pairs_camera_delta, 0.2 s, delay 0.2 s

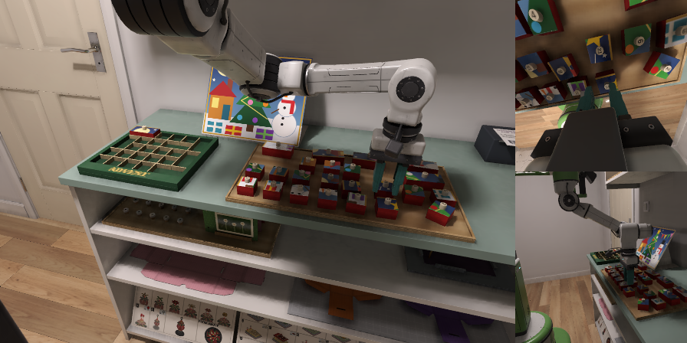R 279 32 694, -1 85 53, 96 16 -25, 30. Base. Camera 467, 0 -85 -52

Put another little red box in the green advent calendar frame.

position x=+11 y=+8 z=-2 rotation rx=+0.0 ry=-3.8 rz=-2.9 | base forward=+0 left=+0 turn_left=+0.0
